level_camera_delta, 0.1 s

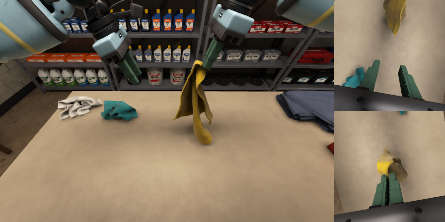R 112 165 346, -26 97 0, 0 0 100, 4. L -94 204 347, 37 93 0, 0 0 -100, 38. Base. Head 0 46. Camera 1339, 0 72 70, 100 0 0

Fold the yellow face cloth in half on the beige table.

R496475498500500500496 L491498498500500491508 B500500500
